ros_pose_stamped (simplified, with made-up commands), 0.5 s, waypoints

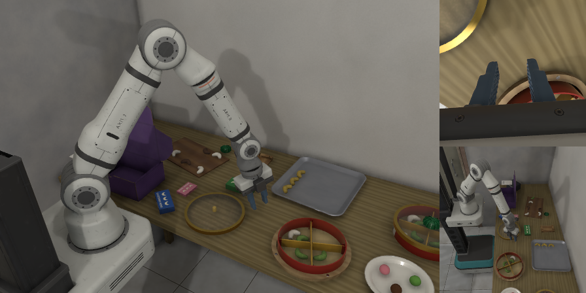R 425 -317 84, 14 -13 -98, 82 -53 19, 32. Base. Camera -420 -696 835, 74 45 -51, 50 -87 -4
pose: {position: {x: 0.4246, y: -0.3165, z: 0.0837}, orientation: {x: 0.875, y: 0.475, z: 0.033, w: 0.092}}
gripper: {position: 0.0322}
base: {forward: 0.0000, left: 0.0000, turn_left: 0.000}

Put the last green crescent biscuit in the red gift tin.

pose: {position: {x: 0.5074, y: -0.1397, z: 0.0811}, orientation: {x: 0.892, y: 0.441, z: 0.073, w: 0.070}}
base: {forward: -0.0002, left: 0.0000, turn_left: 0.000}
